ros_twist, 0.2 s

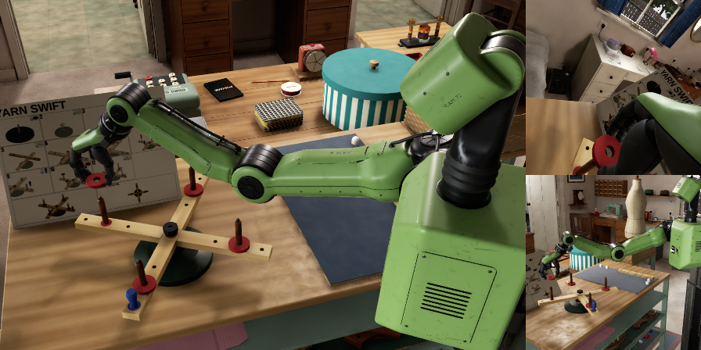R 768 -176 210, 0 0 -100, 100 -5 0, 42, tips 15 18 124, 24 74 125, 6 74 125, -10 43 56. Base. Camera 121 625 947, 25 -76 -60, -95 -32 1

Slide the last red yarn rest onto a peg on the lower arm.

twist: {linear: {x: 0.000, y: 0.001, z: -0.010}, angular: {x: -0.01, y: 0.00, z: 0.01}}
gripper: {position: 0.027}
thumb: {thumb_x: 0.000, thumb_y: 0.000, thumb_z: 0.000}
index: {index_x: 0.000, index_y: 0.000, index_z: 0.000}
middle: {middle_x: 0.000, middle_y: 0.000, middle_z: 0.000}
ring: {ring_x: 0.000, ring_y: 0.000, ring_z: 0.000}
cmd_vel: {linear: {x: 0.000, y: 0.000}, angular: {z: 0.00}}
